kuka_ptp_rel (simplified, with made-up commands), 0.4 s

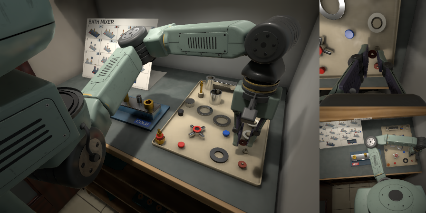R joints -19 102 73 119 71 98 77, 519 -270 54, 0 0 -100, 0 -100 0, 18. Torso joints 582. Base. Camera 154 -286 403, 65 48 -59, 55 -83 -9

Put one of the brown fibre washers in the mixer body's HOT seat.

PTP_REL {A1 -13.71, A2 2.49, A3 -5.70, A4 6.14, A5 -6.30, A6 0.59, A7 5.79}
GRIP(16.7)
SET_torso({t1 -1.4})
